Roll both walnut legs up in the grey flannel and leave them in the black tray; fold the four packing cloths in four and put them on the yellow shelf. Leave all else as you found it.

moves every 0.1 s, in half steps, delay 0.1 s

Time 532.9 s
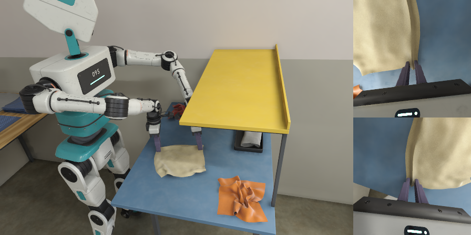C531 R459709516500600500499500400012e437606453 L514709514511599500501500600012e481608576

R500508500500500500494 L499510503501500502494
R500508500500500500494 L499510503501500502494
hold
hold
hold
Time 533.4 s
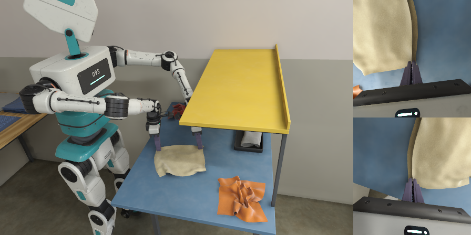C531 R459709516500600500499500400003e437606453 L514709514510599500501500600003e481608576

hold
L499512503
hold
L499510503
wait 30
L499512503
hold
L499510503
hold
hold
hold
hold
hold
hold
hold
hold
hold
hold
hold
hold
R500506500
L499508503
R500502500 L499506503
R499498498 L499502503
R500492500 L499496503
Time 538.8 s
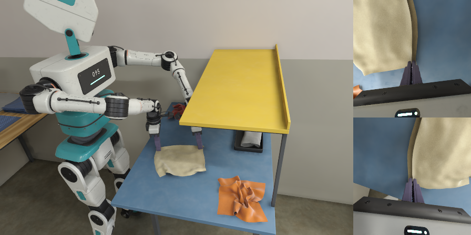C531 R459709516500600500499500400003e437606453 L514709514510599500501500600003e481608576

R499486498500498500500 L497488503500498500500
R493478492500492500500 L490478508501490502500
R486474484500484500500 L482474515501484504500
R483470476498478501500 L476470521499478504500
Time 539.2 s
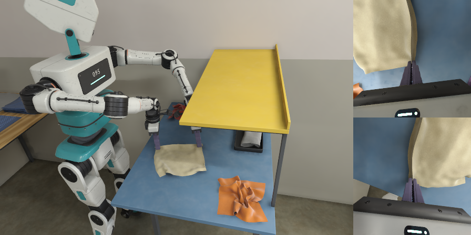C531 R459706515500600500502500400003e437604451 L513706515510600500498500600003e482607578

R484466472498476501500 L471468525498476505500
R486462471499474498500 L469464526498474505500
R487460469499472498500 L468462524498472505500
R488458466497470499500e492458471 L470458523498470505500
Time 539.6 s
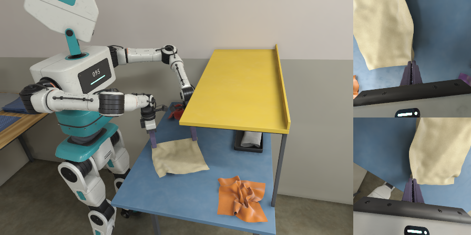C531 R455697508501600500522500402003e436598444 L506698521506600500478501597003e481603585

R488458466497470497500 L470456523496470506500e492472539
R488456466497470497500 L471454521496472506500
R491454467497472499500 L472454516498472505500
R494454466497472497500 L474456511495472504500
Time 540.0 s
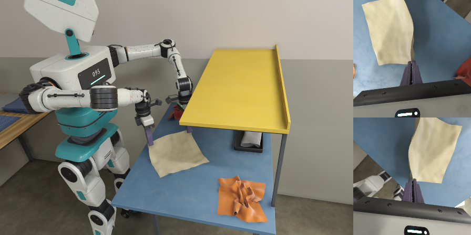C531 R452689502504600499541497409003e434589437 L501689525503600498459503591003e480597594

R499454466496472495500 L477454508492472501500
R503452467494472494500 L477452508491472499500
R512452466493472492500 L479450505490472497500
R519450464493472492500 L480450503490472497500
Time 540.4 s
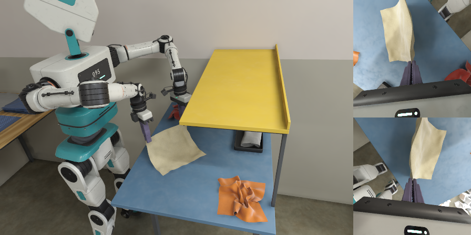C531 R452677494509600497561492421003e430581429 L495677527504600492438509578003e477593603

R523450462493472492500 L482452502490472497500
R525452464493472492500 L484452503490474497500
R529452467493472492500 L486452503490474497500e484478527
R531452468494472489500e473468478 L492452501490474495500
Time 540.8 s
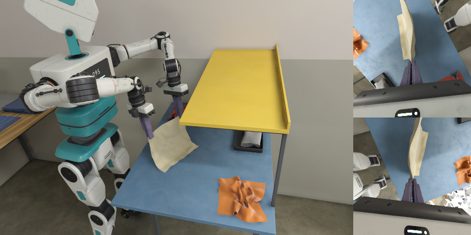C531 R458666486517598495576484437003e425574423 L491666528510599486424516563003e473590610

R534454469494474489500 L497454499491474493500
R536456470493476486500 L503456497492476488500
R541458471492476484500 L506458494491478486500
R545458472492478482500 L506458492490478484500
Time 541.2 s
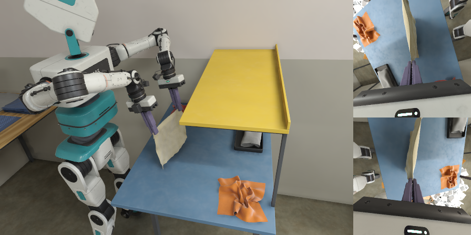C531 R464657480525597495584475452003e419568418 L491657527518597482416525548003e470586614

R548458473493478481500 L507460491492478484500
R546462475494478483500 L507464491493480486500
R543468478495482485500 L509468488493482487500
R535476484496486489500 L507476491494486489500
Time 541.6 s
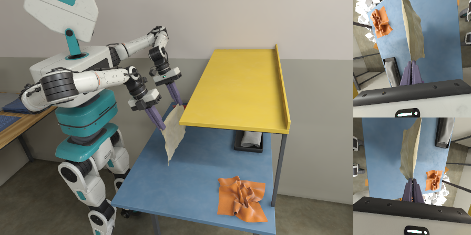C531 R475647473540592495587461470003e414566413 L492648525534592480413539530003e470583614

R524484490497490492500 L506484494495492493500
R511492496 L501492497499496496500
R504498499499500498500
R500500500e499492503
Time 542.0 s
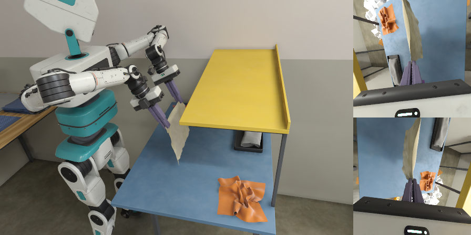C531 R479644471544590497587456476003e412566411 L493645524540590480413544524003e470582613

hold
hold
hold
hold
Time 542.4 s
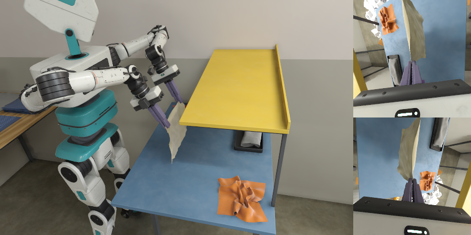C531 R479644472544589496586456476003e412565412 L493645524540590480413544524003e470582613

hold
hold
hold
hold
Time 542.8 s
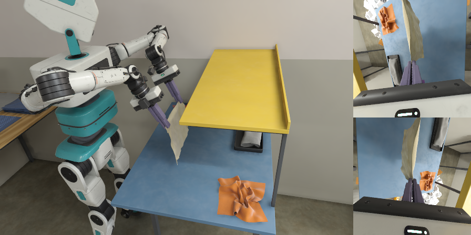C531 R479644471544589496586456476003e412565412 L493645524539590480413543524003e470582613

hold
hold
hold
hold
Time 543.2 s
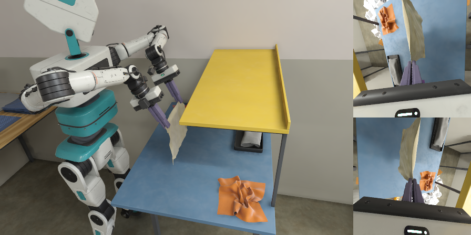C531 R479644471544590496587456476003e412565412 L493645524539590480413543524003e470582613

hold
hold
hold
hold
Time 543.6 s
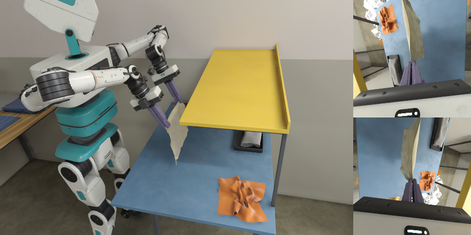C531 R479644471544590496587456476003e412565412 L493645524539590480413543524003e470582613

hold
hold
hold
hold
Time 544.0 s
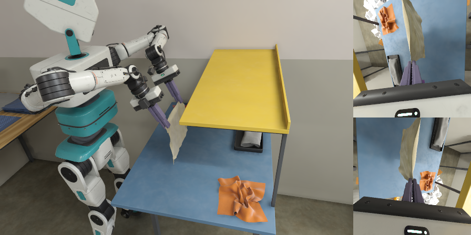C531 R479644471544590496586456476003e412565412 L493645524539590480413543524003e470582613

hold
hold
hold
R504500499 L504500499
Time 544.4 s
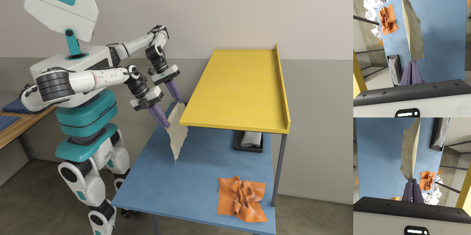C531 R479644471544590496586456476003e412565412 L493645524539590480413543524003e470582613

R518504496499498496500 L518504496499500496500
R533508493499498490500 L535508492497500491500
R550514487497500486500 L550512487495500487500e506506494
R561518485496500482500 L559514481494500483500e507508491
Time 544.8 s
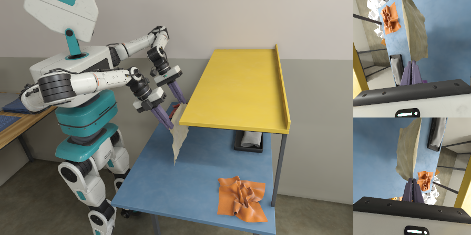C531 R483645471547588496585453477003e413566412 L497646523542588479415546524003e471583612

R559522486495500479500 L560520483495500479500e507514491
R550524487494500477500 L552524486494498477500
R535526490495500479500 L537524491494500477500
R520528495496498482500 L521526495494500483500
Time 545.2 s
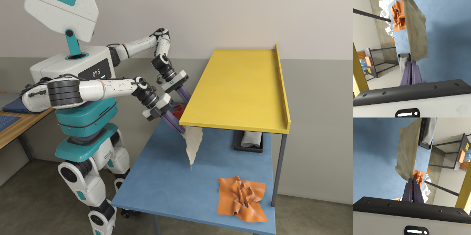C531 R496651467561579492576439479003e416571413 L511651519556579476423561521003e472586610

R504532501498498494500 L504532499
R492536503501500504500 L490538501501500504500
R485540505503500509500e508510506 L484540503503500509500
R479544505502500512500 L479544505503500514500
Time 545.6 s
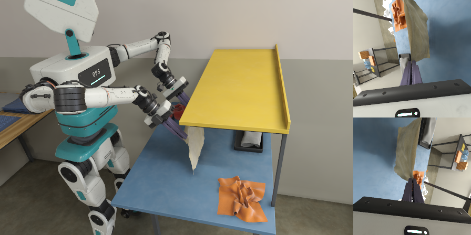C531 R497657467564577492574436480003e418576413 L511657519559576475426564520003e473590610

R469546509503500516500 L469548509503500516500
R459552510505502520500 L460550512507500519500
R451552513505502521500 L450552513507500521500
R446552515505500521500 L446554515507500521500
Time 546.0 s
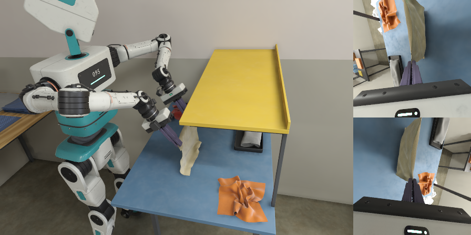C531 R489669469553585494582447478003e420579414 L504668521548585478418553522003e474593609

R442554516503500522500 L444554515507500519500
R442554516503500522500e508516506 L442554516507500521500e504510492
R442554516505500520500 L444552515507498521500
R446552515505500520500 L446552515507498519500
